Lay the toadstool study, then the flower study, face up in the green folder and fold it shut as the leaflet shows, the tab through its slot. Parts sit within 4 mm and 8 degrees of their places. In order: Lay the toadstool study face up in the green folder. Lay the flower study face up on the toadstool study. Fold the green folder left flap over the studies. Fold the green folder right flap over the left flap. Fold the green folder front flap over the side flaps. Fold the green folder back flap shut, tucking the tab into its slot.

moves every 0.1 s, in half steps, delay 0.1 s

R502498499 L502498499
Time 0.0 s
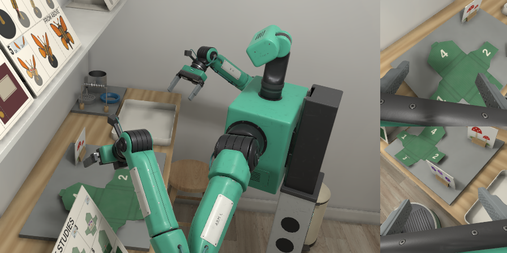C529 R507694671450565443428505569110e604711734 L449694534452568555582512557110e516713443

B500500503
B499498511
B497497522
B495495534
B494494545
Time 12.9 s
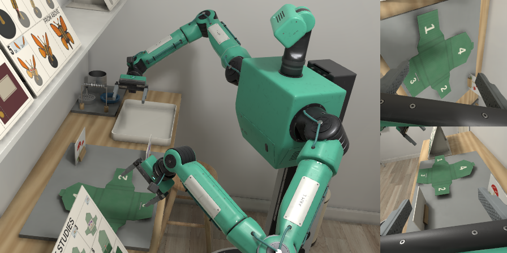C529 R455702663494534406400500506110e534634737 L475716528442577528432436535110e571702453

R478512498500500502492
R452530498500500502479
R430548498 L500500500
R415556498500500500488
R411560496
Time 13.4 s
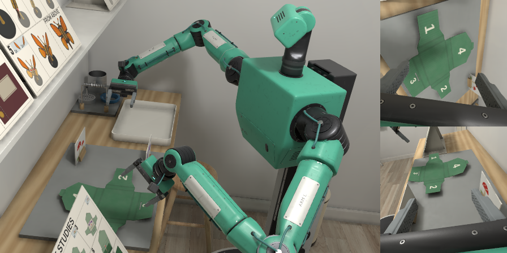C529 R443710663495534406400499506079e528646737 L474716528442577528432436535110e571703453

R409560494500502500487
R409560494
R409562494500500502487
R419566495500500502500
R435570492500502500495
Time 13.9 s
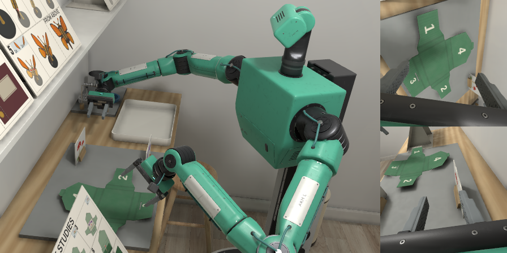C529 R418727663495533406400499505051e512678725 L474716529442577528432436535110e571703453

R463562491
R489546493
R502524498
hold
R502498500
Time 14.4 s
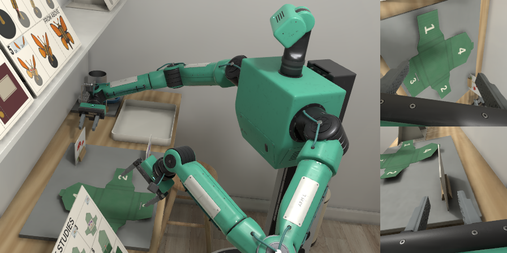C529 R411739662494533406400499506046e503690713 L475716529442577528432436535110e571703453

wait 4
R502494498
hold
hold
hold
R503504486500500502495
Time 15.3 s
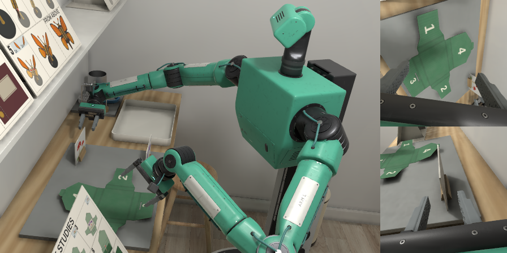C529 R411739661494533406400499506046e503690713 L474716528442577528432436535110e571703453

R501512472500500502489
R502518460500498500500
R502518458500500500495e486510483
R500518460500500500500
R501514464
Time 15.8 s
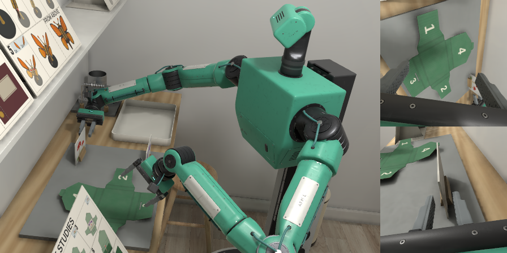C529 R411744653494533406400499506030e502692711 L474716528442577528432436535110e571703453

R502508478
R503502492
R504498500
R504496500500500500485
hold
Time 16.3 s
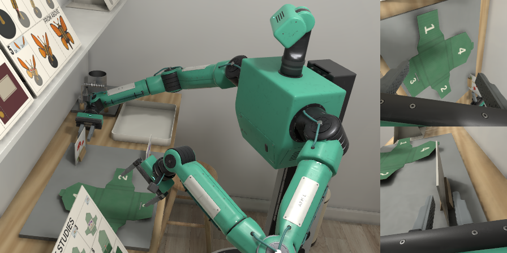C529 R410746649494533406400499506030e501694709 L474716529442577528432436535110e571703453

hold
hold
R502498500500500500485
hold
hold
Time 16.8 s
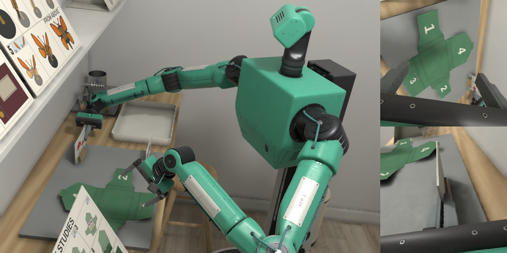C529 R410745650494533406400499506003e501694709 L474716529442577528432436535110e571703453

hold
R502474498
R502448498
R504426498502502496500
R504416496503504488500
R503404492504506478500
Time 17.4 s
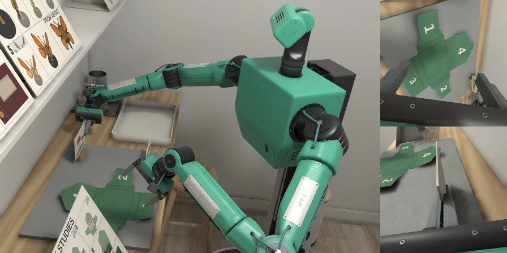C529 R410737649494534406400501506002e502689712 L474716529442577528432436535110e571703453

R505400488505508469500
R512408479507508467500
R519426470507508465500
R530448457507508465500
R541472444507508465500
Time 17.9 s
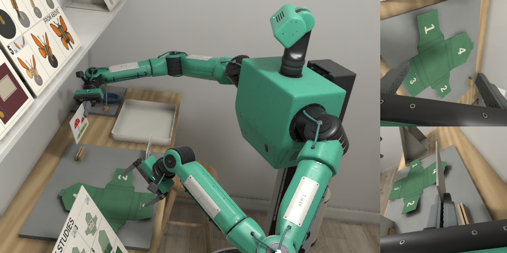C529 R412714645498540408405527513002e503677718 L474716528442577528432436535110e571703453

R552492431507508465500
R559508424507510465500
R563514420505510465500
R563516420505508465500e491498493
R563516418507508465500
